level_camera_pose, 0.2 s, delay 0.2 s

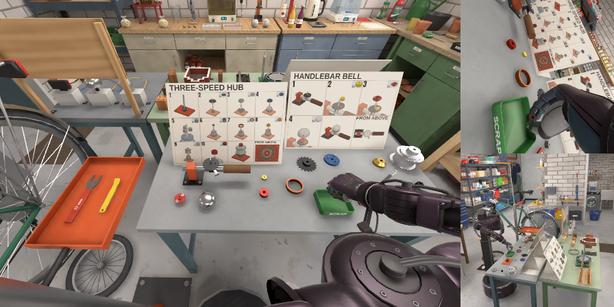R 324 489 284, 26 93 24, -55 -6 83, 10, tips 13 27 104, 20 51 106, 6 48 105, -9 35 47, -18 36 43. Base. Head -27 47. Camera 552, 0 73 68, 100 0 0
R581622321526593524445494583010t500500500i500500500m500500500r500500500l500500500 B500500500 E500500

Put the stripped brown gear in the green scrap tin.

R582624320527593524444495582000t501513495i499492497m499494497
